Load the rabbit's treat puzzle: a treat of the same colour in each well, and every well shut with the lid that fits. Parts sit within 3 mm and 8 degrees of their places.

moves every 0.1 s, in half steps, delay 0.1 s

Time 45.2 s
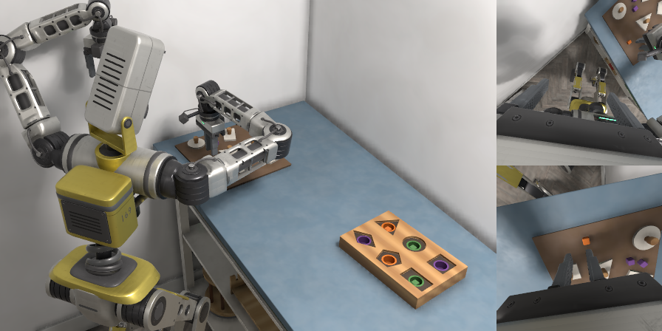C535 R466783674500600499447501585025e516741625 L396711664500600500592500461110e329681651

R497526505
R500522502
R500512500
R500504498
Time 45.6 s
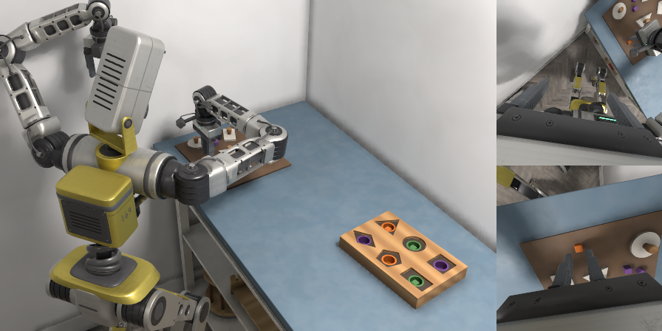C535 R464789677500600500447500585025e514743626 L396711664500600500592500461110e329681651

hold
hold
hold
R500512500
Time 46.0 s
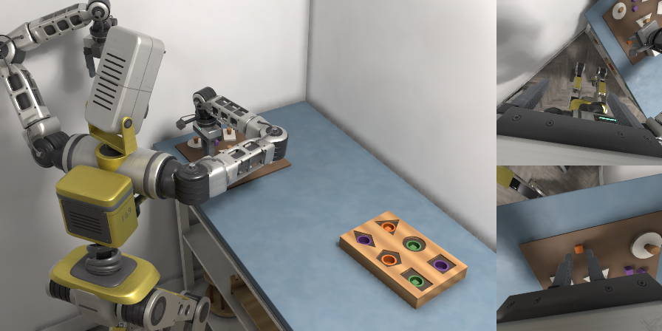C535 R464790676500600500447500585025e515744626 L396711664500600500592500461110e329681651

R500524498
R502528499
R502524500
R500522500
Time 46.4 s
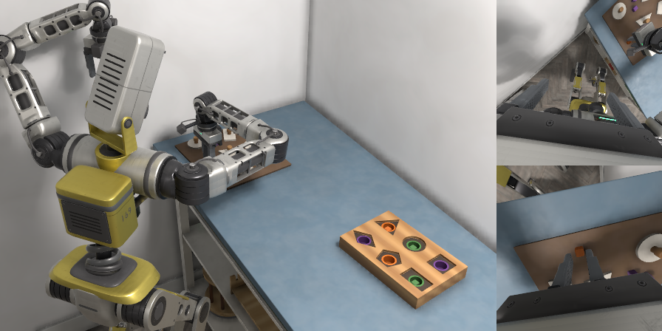C535 R464794676500600500447500585025e515746625 L396711664500600500592500461110e329681651

R500520500
R500512500
hold
hold
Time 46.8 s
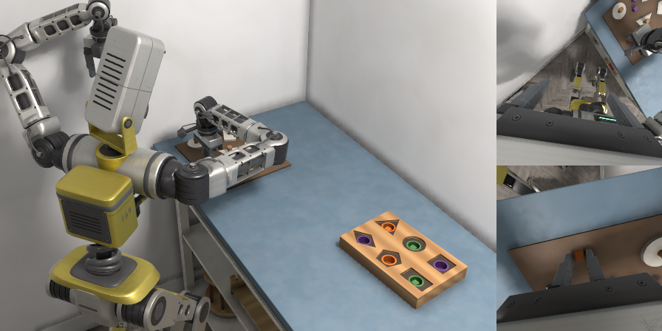C535 R464798676500600500447500585025e515748625 L396711664500600500592500461110e329681651

R500500500500500500490
hold
hold
R500500500500500500497
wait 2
R498500500500500500496
R498500500500500500508
hold
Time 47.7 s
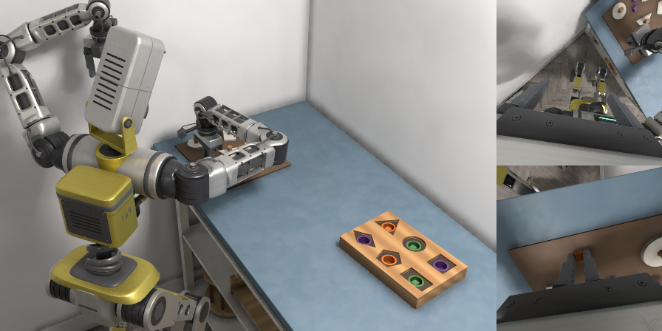C535 R464798676500600500447500585016e515748625 L396711664500600500592500461110e329681651

hold
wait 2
R502478499
R505454495
R519434482
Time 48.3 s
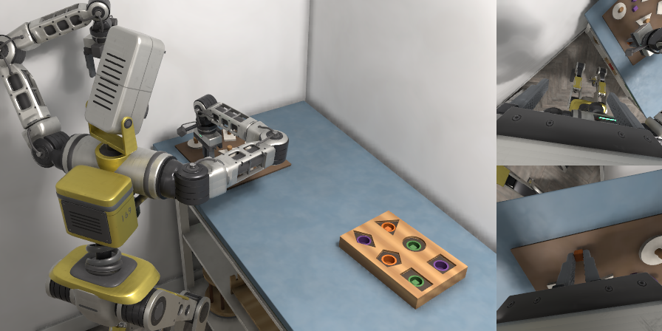C535 R465793676500600500447500585016e515745625 L396711664500600500592500461110e329681651

R537426466
R559440447498506500500
R570464433498512500500
R576484426500520500500
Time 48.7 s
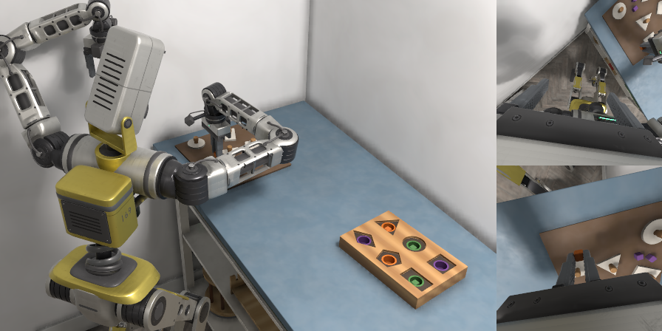C535 R474781667500600500450500586016e521741618 L396711664500600500592500461110e329681651

R581494425500526500500
R581500425498530500500
R579502425498532500500
R579500425498532500500
